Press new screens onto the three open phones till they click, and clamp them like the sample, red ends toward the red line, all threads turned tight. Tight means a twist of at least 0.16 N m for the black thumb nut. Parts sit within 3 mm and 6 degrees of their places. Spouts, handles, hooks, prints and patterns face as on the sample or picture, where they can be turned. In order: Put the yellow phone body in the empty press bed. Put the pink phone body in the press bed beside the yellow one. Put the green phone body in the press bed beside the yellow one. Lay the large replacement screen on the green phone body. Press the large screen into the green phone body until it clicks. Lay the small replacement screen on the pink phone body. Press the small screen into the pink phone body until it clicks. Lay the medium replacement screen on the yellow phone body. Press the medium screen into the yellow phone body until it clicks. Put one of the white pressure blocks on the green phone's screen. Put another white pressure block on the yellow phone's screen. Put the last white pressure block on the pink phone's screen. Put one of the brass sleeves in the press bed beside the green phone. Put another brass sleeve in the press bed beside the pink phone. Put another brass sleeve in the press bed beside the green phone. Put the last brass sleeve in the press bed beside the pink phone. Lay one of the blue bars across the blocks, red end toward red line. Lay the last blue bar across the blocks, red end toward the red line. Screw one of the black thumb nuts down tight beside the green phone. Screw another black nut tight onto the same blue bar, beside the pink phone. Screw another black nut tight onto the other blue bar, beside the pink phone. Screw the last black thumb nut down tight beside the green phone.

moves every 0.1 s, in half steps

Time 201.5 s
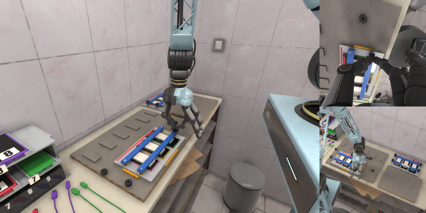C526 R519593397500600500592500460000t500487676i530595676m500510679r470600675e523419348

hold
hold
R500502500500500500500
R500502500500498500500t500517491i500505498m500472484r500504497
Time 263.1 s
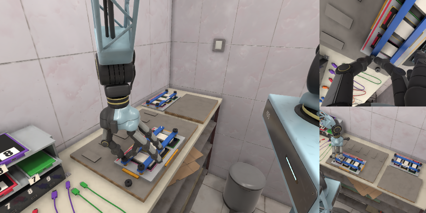C526 R473593355500600500600500495007t500484675i530615664m500514678r470616664e510437288

Rm500503500r500510492
Rt500499500m500501500
hold
R500500500500488500500
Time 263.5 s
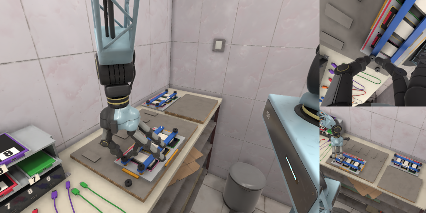C526 R473593354500600500600500496011t500482676i530624657m500516678r470624657e510437288

R502500501500456500500
R503500502500424500500e508476537
R503500502499408502500
R502500501499402502500
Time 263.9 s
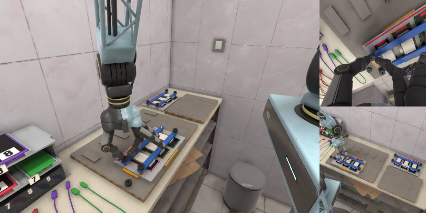C526 R473593355499600500588500548011t500482676i530624657m500516678r470624657e511432295

R501500503500400500500e509476550
R498498503500398500500
R497500501498398499500
R499500502498396499500
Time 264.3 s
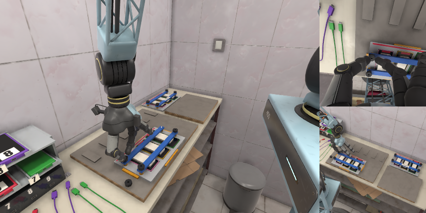C526 R473593355500600500533500594011t500482676i530624657m500516678r470624657e513427306

R497500500500396500500
R497500501500396500500
R497500501500396500500
R497500501497394501500e508488552
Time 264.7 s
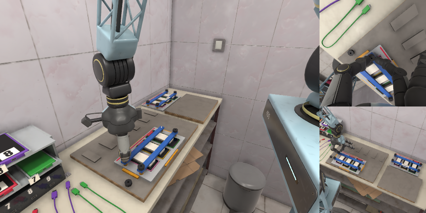C526 R472593355500600500460499592011t500482676i530624657m500516678r470624657e515424317

R497500498497394501500t500504500m500496500
R497502498498396499500
R498500499500428500500t500504500m500495500
Rt500505500m500495500
